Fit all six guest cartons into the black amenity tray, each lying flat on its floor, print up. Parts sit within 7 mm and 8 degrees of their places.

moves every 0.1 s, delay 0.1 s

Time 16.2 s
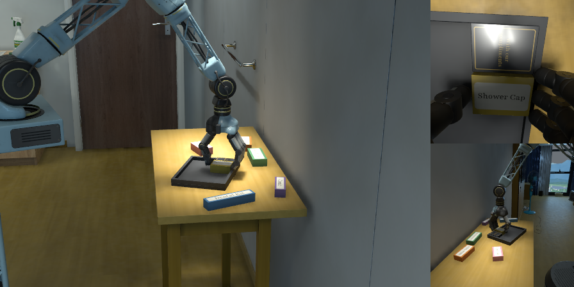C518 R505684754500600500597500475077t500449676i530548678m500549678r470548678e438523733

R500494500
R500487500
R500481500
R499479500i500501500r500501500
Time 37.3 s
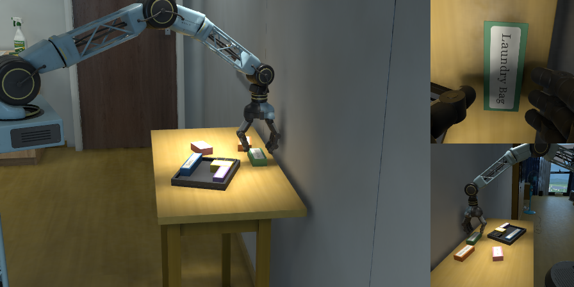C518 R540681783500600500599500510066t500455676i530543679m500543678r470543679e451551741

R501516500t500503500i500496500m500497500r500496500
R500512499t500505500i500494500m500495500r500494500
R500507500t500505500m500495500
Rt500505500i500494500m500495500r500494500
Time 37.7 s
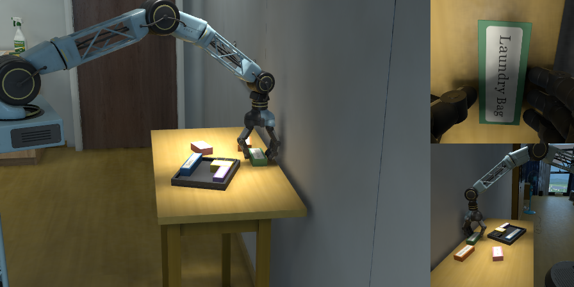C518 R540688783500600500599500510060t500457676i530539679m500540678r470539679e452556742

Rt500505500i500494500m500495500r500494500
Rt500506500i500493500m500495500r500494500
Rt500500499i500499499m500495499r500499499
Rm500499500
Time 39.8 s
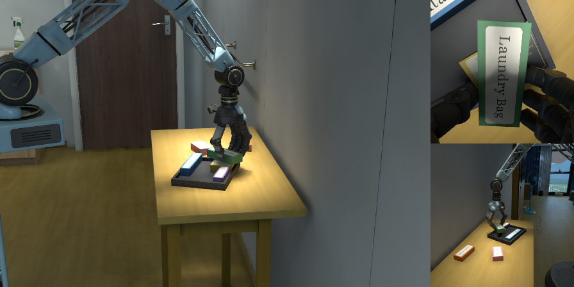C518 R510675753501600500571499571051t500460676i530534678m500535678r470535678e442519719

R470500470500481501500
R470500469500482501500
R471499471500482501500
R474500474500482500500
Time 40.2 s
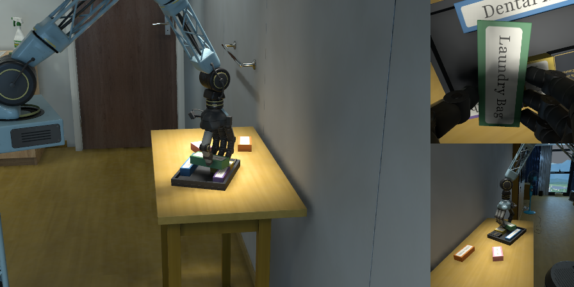C518 R497675740500600501549499587051t500460676i530534678m500535678r470535678e439511708

R479500479500483500500
R486500485499488501500
R492499492499493501500
hold
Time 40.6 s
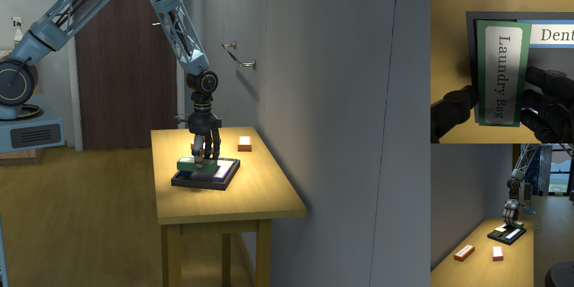C518 R489675731501600501527499596051t500460676i530534678m500535678r470535678e437507701

hold
hold
R500503498500500501500
R500506497
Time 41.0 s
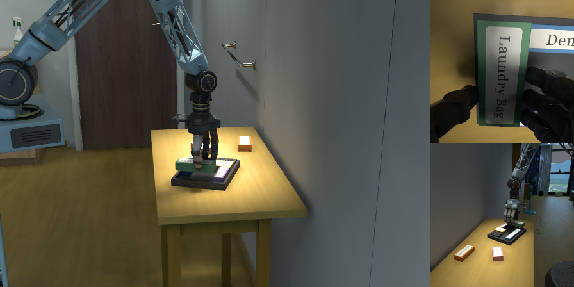C518 R488675730500600500525500597051t500460676i530534678m500535678r470535678e436506701

R501509497
R501510499
R500512500
R500514500
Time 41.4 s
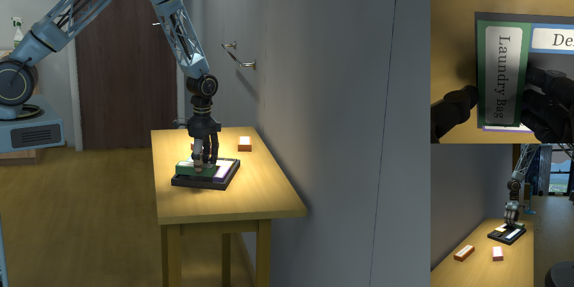C518 R488678729499600500525500597051t500460676i530534678m500535678r470535678e439509700

R500512500
R500508500
R499504499
R499504499t500505499i500496499m500498499r500497499
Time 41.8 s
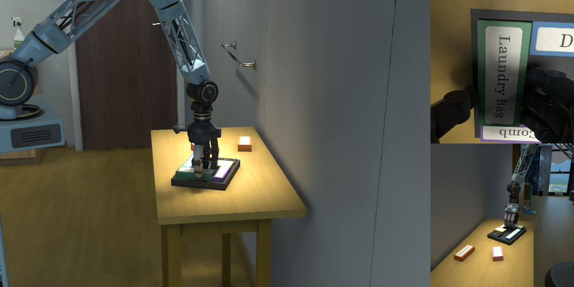C518 R488683729499600500525500597051t500460676i530534678m500535678r470535678e441512702

R499504499t500502500i500499500m500499500r500499500
R499504500t500499500i500501500m500501500r500501500
hold
R500501500t500499500i500501500m500501500r500501500
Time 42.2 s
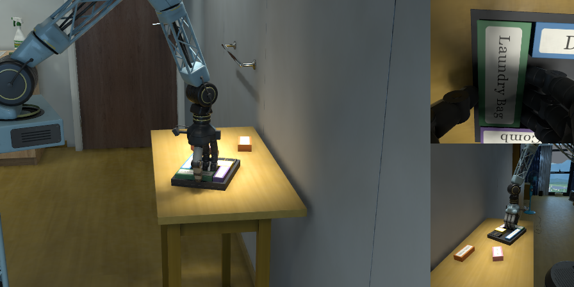C518 R488685729499600500525500597053t500459676i530535679m500535678r470535678e442513702

Rt500499500i500501500m500502500r500501500
Rt500497500i500503500m500503500r500503500
Rt500496500i500503500m500503500r500503500
Rt500496500
R500496500
R500489500t500499500i500501500m500501500r500501500
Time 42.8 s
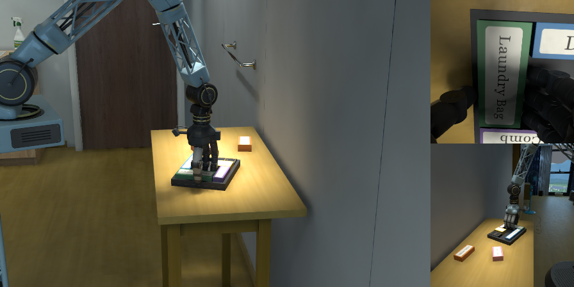C518 R488685729499600500525500597060t500455676i530538679m500539678r470539678e442513702

R500482500t500501500i500503500m500502500r500502500
R500478499t500502500i500502500
R501480503500499500500t500499500i500505500m500505500r500505500
R504487510t500495500i500508500m500508500r500508500
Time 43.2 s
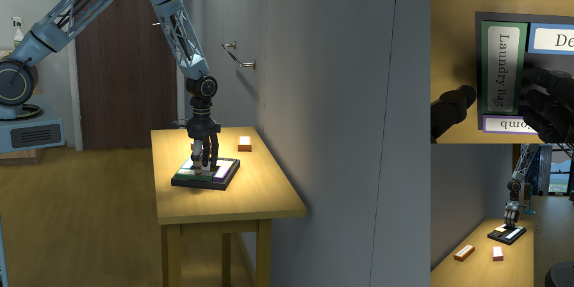C518 R488678729500600500525500597062t500456676i530540678m500540678r470540678e439509700

R509494522500498500500t500491500i500510500m500510500r500510500
R516499536500498500500t500489500i500511500m500511500r500511500
R519500546500497500500t500488500i500512500m500512500r500512500
R521500551500497500500t500488500i500512500m500512500r500512500
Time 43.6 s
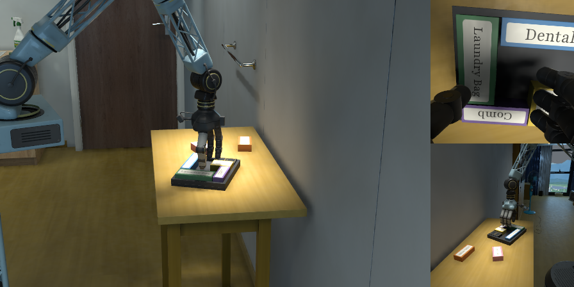C518 R492675740500600500522500598082t500447676i530552679m500552678r470551678e438509704

R522500552500497500500t500487500i500512500m500512500r500512500
R522500552500497499500t500487500i500511500m500511500r500512500
R522500552500497499500t500487500i500511500m500511500r500511500
R521500551501497499500
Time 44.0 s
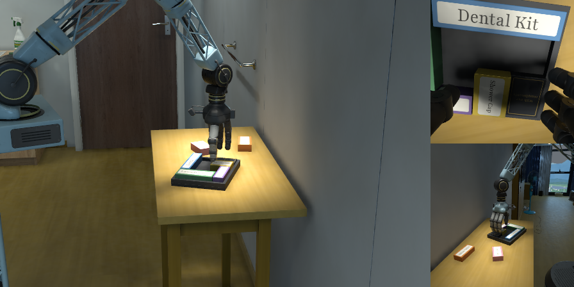C518 R501675762499600500518501598110t500433676i530566679m500566678r470566678e442517715

R522500551
R522500551501498499500i500502499
R522500552500497499500
R521501552500497499500
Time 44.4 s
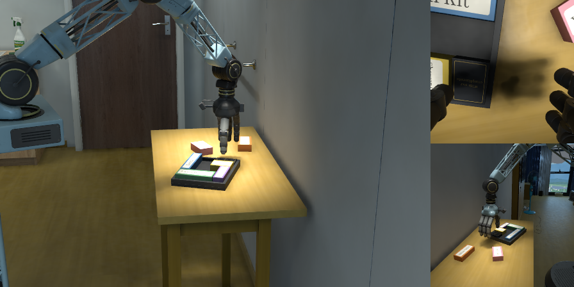C518 R511675784500600500514500599122t500426676i530572678m500571678r470571678e446527726

R521501552500497499500
R521500551501497499500
R522500551501497499500
R522500551501497499500
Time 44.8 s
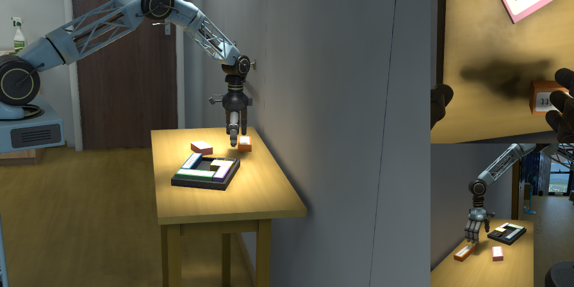C518 R520675806500600500510500600123t500426676i530572678m500571678r470571678e448541738

R521502549500497499500
R519503544500497499500
R514505534
R509507522501498499500
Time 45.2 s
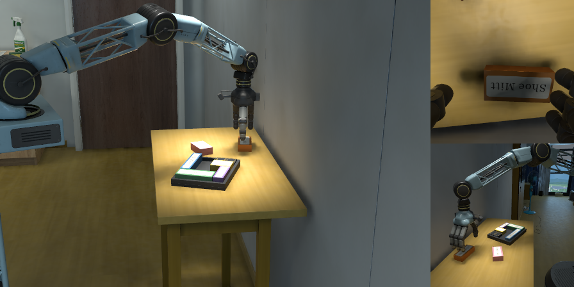C518 R528676825500600499506501600123t500426676i530572678m500571678r470571678e450562750

R505506511
R503503505
hold
hold
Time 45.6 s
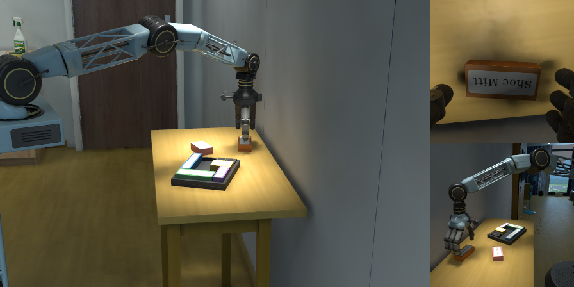C518 R530678830500600500504500600123t500426676i530572678m500571678r470571678e449573754

hold
hold
R499508500500500501500
R499516500
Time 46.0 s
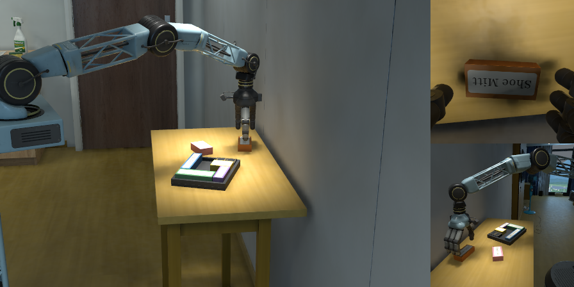C518 R530678830500600500504500600123t500426676i530572678m500571678r470571678e449572754

R499521500
R500517501t500503500i500498500m500499500r500499500
R500513500t500506500i500495500m500496500r500496500
R500508500i500495500
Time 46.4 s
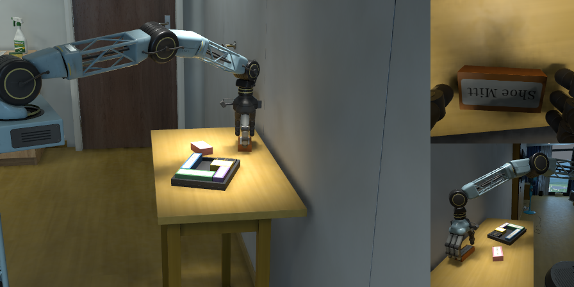C518 R529686830499600500504500600121t500427676i530571678m500571678r470571678e450578755

R500504499i500494500m500496500r500496500
Ri500494500m500496500r500496500
Ri500494500m500496500r500496500
Rt500502500i500494501m500496500r500496500
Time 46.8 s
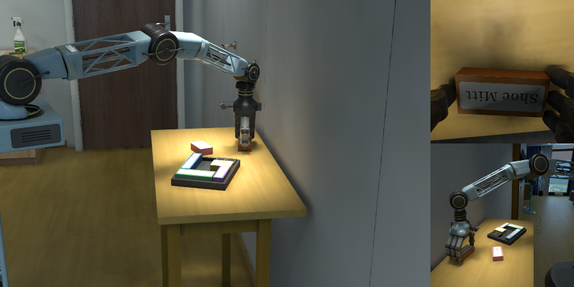C518 R529688830500600500504500600112t500431676i530565678m500566678r470566678e450580755

Rt500498500i500500501m500495500r500496500
Ri500501500r500496500
Rm500501500r500495500
R500500500m500501500r500495500
R500499500t500506500i500499500m500499500r500499500
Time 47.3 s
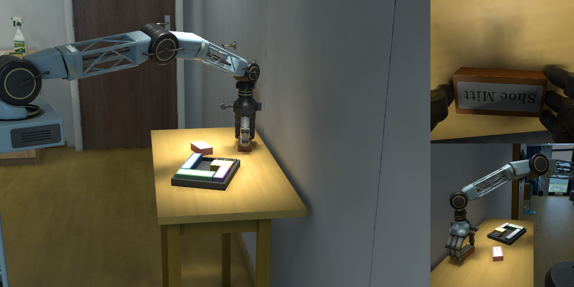C518 R530687830500600500504500600112t500429676i530564678m500563678r470561678e450579755

R500494500t500509500i500497500m500496500r500499500
R499487499t500510500
R496477494500501500500i500497500m500495500r500495500
R492472487500502500500
